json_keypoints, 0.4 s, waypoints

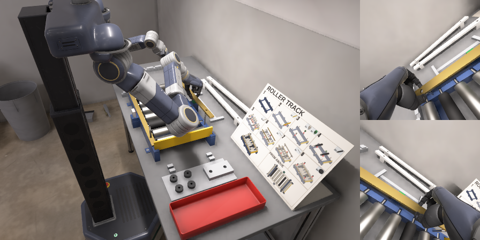R 445 -26 145, 0 0 -100, 100 0 0, 4, tips 15 39 123, 15 71 125, 7 45 62, -10 42 56, -22 41 51. L 445 230 144, 0 0 -100, -100 0 0, 6, tips 15 -33 124, 16 -65 125, 6 -45 63, -11 -43 56, -22 -42 51. Base. Camera 15 -963 794, 28 74 -61, 93 -37 -1
{"right": {"points": [445.3, -26.2, 264.5, 433.4, -25.9, 144.5, 457.5, -25.9, 144.6], "thumb": [15.1, 38.9, 123.4], "index": [15.5, 70.5, 124.8], "middle": [6.5, 45.4, 62.4], "ring": [-10.4, 42.1, 56.0], "little": [-21.8, 41.4, 51.0]}, "left": {"points": [444.0, 230.2, 264.2, 431.4, 230.3, 144.2, 457.7, 230.4, 144.3], "thumb": [15.3, -33.5, 124.2], "index": [15.7, -64.9, 125.5], "middle": [6.2, -44.7, 63.1], "ring": [-10.5, -43.3, 55.7], "little": [-22.0, -42.0, 50.6]}, "base": [0.0, 0.0, 0.000]}

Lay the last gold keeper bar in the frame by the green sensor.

{"right": {"points": [441.0, -27.6, 258.7, 433.5, -26.4, 138.6, 453.5, -26.9, 139.0], "thumb": [17.3, 52.4, 118.1], "index": [17.2, 56.1, 121.3], "ring": [-10.2, 42.0, 56.2], "little": [-21.3, 41.1, 51.6]}, "left": {"points": [445.4, 229.0, 259.0, 438.8, 229.7, 138.8, 458.8, 229.3, 139.3], "thumb": [17.0, -49.3, 118.7], "index": [18.1, -48.0, 120.3], "middle": [6.2, -44.8, 63.1], "ring": [-10.2, -42.8, 55.8], "little": [-21.5, -41.9, 50.6]}}
